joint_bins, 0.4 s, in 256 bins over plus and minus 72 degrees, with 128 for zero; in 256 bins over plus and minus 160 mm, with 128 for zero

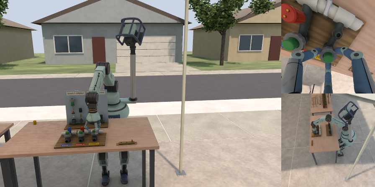R joints 10 40 74 2 56 -96, 572 -108 70, 0 0 -100, 10 99 0, 42, tips 0 -29 146, 25 14 146, -25 14 146. Torso joints 160. Base. Camera 2027 85 685, -97 9 -23, 10 100 -1

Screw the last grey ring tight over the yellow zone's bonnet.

128 128 128 128 128 207 49 128 128 128 128 128 128 128 128 128 128 128 128 128
